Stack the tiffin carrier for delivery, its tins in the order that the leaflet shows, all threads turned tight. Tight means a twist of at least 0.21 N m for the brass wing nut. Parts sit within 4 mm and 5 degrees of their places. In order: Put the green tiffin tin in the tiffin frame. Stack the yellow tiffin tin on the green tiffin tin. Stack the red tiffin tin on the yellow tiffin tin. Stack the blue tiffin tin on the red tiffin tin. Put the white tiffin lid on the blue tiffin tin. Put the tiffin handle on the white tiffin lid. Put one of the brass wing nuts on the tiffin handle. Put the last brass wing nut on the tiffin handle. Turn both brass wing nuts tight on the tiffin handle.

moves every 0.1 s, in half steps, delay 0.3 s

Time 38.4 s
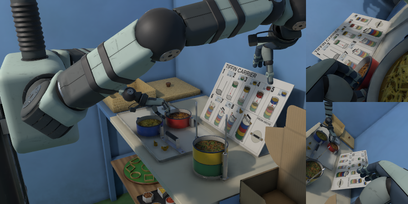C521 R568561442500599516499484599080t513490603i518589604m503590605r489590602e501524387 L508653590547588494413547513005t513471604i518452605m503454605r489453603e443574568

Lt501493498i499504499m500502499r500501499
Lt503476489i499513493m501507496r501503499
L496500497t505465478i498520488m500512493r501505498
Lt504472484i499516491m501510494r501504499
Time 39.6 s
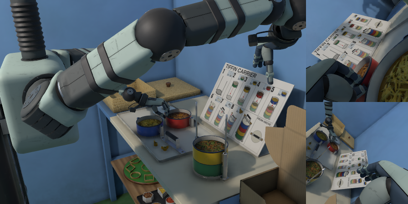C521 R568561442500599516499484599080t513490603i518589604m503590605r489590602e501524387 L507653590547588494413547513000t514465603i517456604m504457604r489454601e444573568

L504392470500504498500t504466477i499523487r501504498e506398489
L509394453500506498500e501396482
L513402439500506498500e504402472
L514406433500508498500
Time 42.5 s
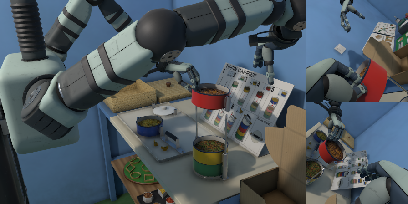C521 R568561441500599516499484599080t513490603i518589604m503590605r489590602e501524387 L528589496542588479422547542000t514465603i517455605m504457605r490454601e452506508

hold
hold
L495510503499512490500
L493520505501522480500
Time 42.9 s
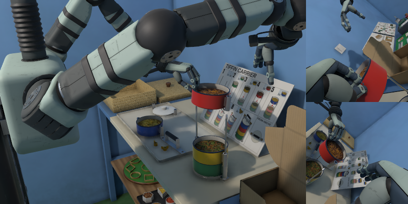C521 R568561441500599516499484599080t513490603i518589604m503590605r489590602e501524387 L528589497542588479422547542000t513465603i517455605m503457604r490454601e452506509

L495516507500516484500
hold
Lt501467479m502512493
hold
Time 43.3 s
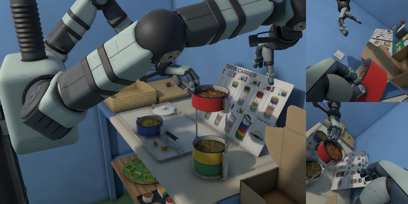C521 R568561441500599516499484599080t513490603i518589604m503590605r489590602e501524387 L528592497547585475431553550000t513465603i517455605m502457604r490455601e456511516

hold
hold
L498498500
L496498497496500499500
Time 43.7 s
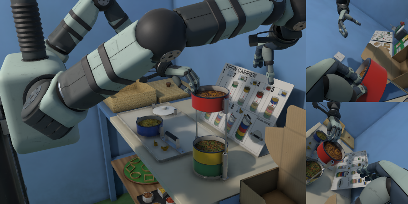C521 R568561441500599516499484599080t513490603i518589604m503590605r489590602e501524387 L528592497547584475432553550000t513465603i517455605m503457605r490454601e456511516

hold
hold
L496496499
hold
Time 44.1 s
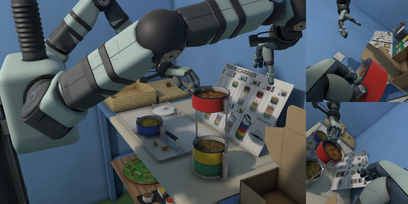C521 R568561441500599516499484599080t513490603i518589604m503590605r489590602e501524387 L528592496547584473431554549000t513465603i517455605m504457605r490454601e456511517

Lt500468479m501513492
L498502502500498498500
L497506504
L496508501500498498500
L496508501
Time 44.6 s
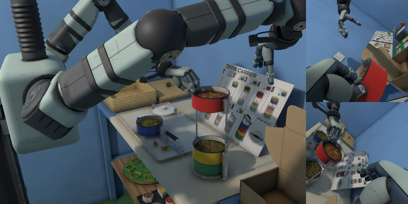C521 R568561441500599516499484599080t513490603i518589604m503590605r489590602e501524387 L528592496547584473431554549000t513465603i517455605m503457605r490454601e457512516

L496508501
L498506502
L498502502
hold
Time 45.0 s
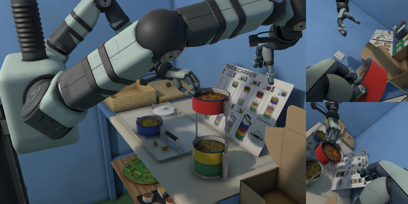C521 R568561441500599516499484599080t513490603i518589604m503590605r489590602e501524387 L528595496547584475431553548000t513465603i517455605m503457605r490454601e458513517

hold
L494516501498500498500
L496536501
L498550502498500498500
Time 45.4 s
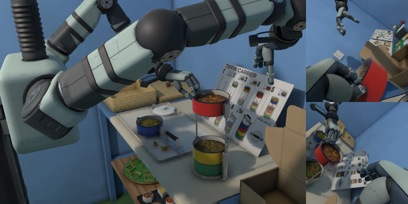C521 R568561441500599516499484599080t513490603i518589604m503590605r489590602e501524387 L529596496547584475431554548000t513465603i517455605m503457605r490454601e458514517

L498554502
L496558501
L496556499
L494556499498500498500t499468480
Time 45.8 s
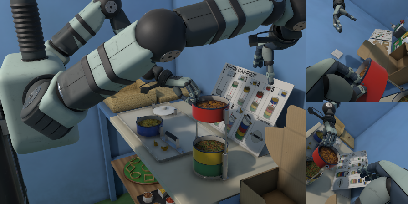C521 R568561441500599516499484599080t513490603i518589604m503590605r489590602e501524387 L528604496548584474431554548000t513465603i517455605m503457605r490454601e464522521

L494556499
L496556501
L498552502
L496538501
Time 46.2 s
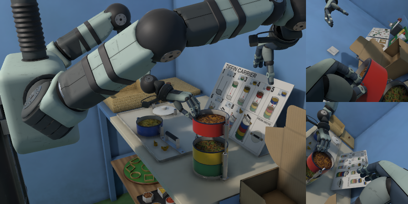C521 R568561441500599516499484599080t513490603i518589604m503590605r489590602e501524387 L528617496548584473431555548000t513465603i517455605m503457605r490454601e470533525

L496524499
L496510499
hold
hold
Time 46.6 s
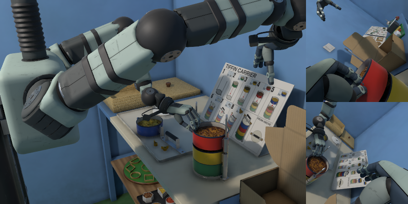C521 R568561441500599516499484599080t513490603i518589604m503590605r489590602e501524387 L528628496548584473431555548000t513465603i517455605m503457605r490454601e473542527

hold
L498500500500500500500t499475487i499518490m501510494r500504499
Lt499491496i500507497m500504498r500501500
Lt500501500i500499500m500499500r500499500
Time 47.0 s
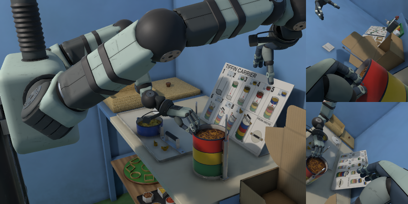C521 R568561441500599516499484599080t513490603i518589604m503590605r489590602e501524387 L528629496548584473431555548000t513465603i517455605m503457605r490454601e473542527

L496494501
L493476505m500499500r500499499e497482493
L488458514500496500500t499500500i500500499m500499500r500499500
L468472540500488500500t499501499i500498499m500497499r500497500
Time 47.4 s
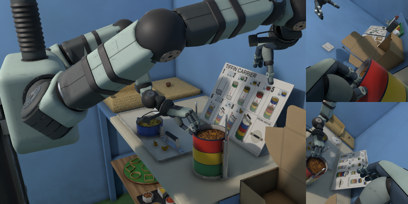C521 R568561441500599516499484599080t513490603i518589604m503590605r489590602e501524387 L528629496548584474431554548001t513468603i517453605m503456605r490453602e473542527

L448500565500482502500t500506500i500493500m500491500r500493501e477500559
L440518580500480502500t500507501i500493501e467518588
L437524586498478502500e454526604
L437526584497478504500e442530605
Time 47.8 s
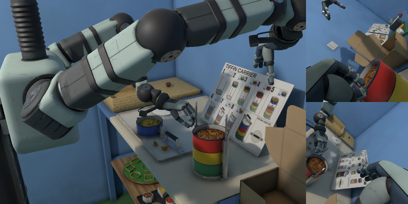C521 R568561441500599516499484599080t513490603i518589604m503590605r489590602e501524387 L522624504549584477427554543005t512469603i517451604m503452604r490450601e469537532

L438524580499478504500e438530592
L436524577500480502500e430530587
L436524577500480502500e421532581
L436524579500478502500t500501500e421530569
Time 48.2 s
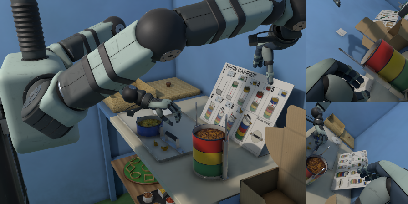C521 R568561442500599516499484599080t513490603i518589604m503590605r489590602e501524387 L510629522550585484420553529016t513475604i517446605m503446605r490446602e457543553

L438524580499478504500e428524552
L438524580499478504500e420522547
L438524578500478502500e421522541
L438524578500478502500
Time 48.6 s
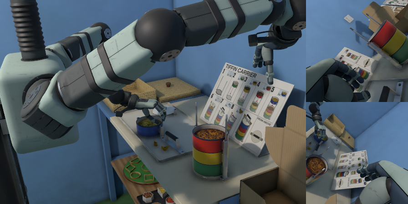C521 R568561441500599516499484599080t513490603i518589604m503590605r489590602e501524387 L497635539551586492416551516016t513475604i517446605m503446605r490446602e441549569

L438522578499480504500e432516522
L440522574500480502500e428512522
L445520569500480502500e443514514
L455518556500484502500e460510508
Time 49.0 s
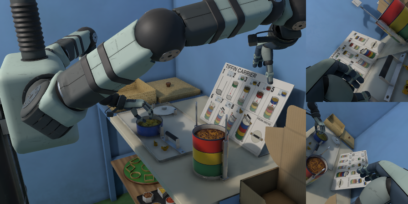C521 R568561442500599516499484599080t513490603i518589604m503590605r489590602e501524387 L484640556550587499413550502017t513476604i517446605m503446605r490446602e424553576

L468512540500488502500e475506504
L483504522e492502501
hold
L498498498
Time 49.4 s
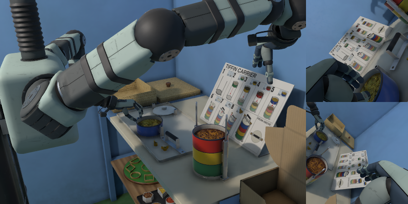C521 R567561442500599516499484599080t513490603i518589604m503590605r489590602e501524387 L474644569548588504413548491017t513476604i517446605m503446605r490446602e414556578

hold
hold
hold
hold
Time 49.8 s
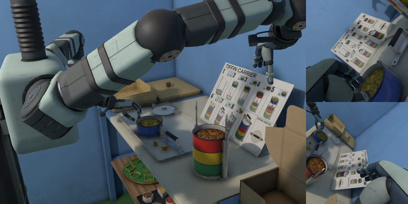C521 R568561442500599516499484599080t513490603i518589604m503590605r489590602e501524387 L473644570548588505413548491017t513476604i517446605m503446605r490446602e414555578

L501498496
hold
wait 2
L498518498
L496538497
